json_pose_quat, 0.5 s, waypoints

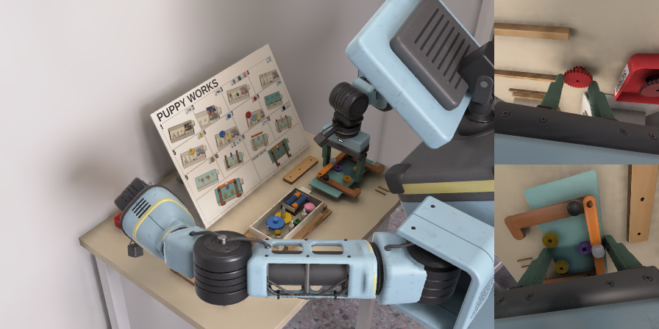R 471 -137 32, -1 -1 -100, 100 1 -1, 85. L 600 296 32, -11 -49 -87, 98 -20 -1, 39. Base. Camera -161 980 1068, 50 -59 -63, -77 -64 -1
{"right": {"position": [0.471, -0.137, 0.032], "rotation": [0.000, 0.704, 0.710, -0.005], "gripper": 0.085}, "left": {"position": [0.600, 0.296, 0.032], "rotation": [0.161, 0.748, 0.612, -0.202], "gripper": 0.039}, "base": [0.000, 0.000, 0.000]}

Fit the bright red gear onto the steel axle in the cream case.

{"right": {"gripper": 0.076}, "left": {"position": [0.575, 0.272, 0.079], "rotation": [0.147, 0.783, 0.564, -0.215], "gripper": 0.029}}
